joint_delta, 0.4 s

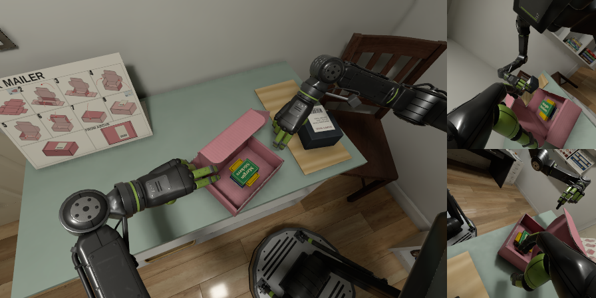R joints 44 41 -40 98 88 -84 -52, 447 -155 925, 1 1 -100, -4 100 1, 50, tips 15 17 124, 24 82 125, 6 82 125, -9 40 65, -21 39 59. L joints 54 35 -34 68 115 -96 -92, 507 163 1008, 6 -51 -86, 41 80 -44, 94, tips 15 9 124, 24 -101 125, 6 -101 125, -10 -40 66, -21 -39 60. Torso joints 451. Base. Camera 344 233 1471, 35 -35 -87, -71 -71 0

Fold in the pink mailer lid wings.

R492473457485426520528502t500497500i500499500m500499500r500500501l500500501 L595414473326471397322501t500502499i500497500m500497500r500500499l500500500 B500500500
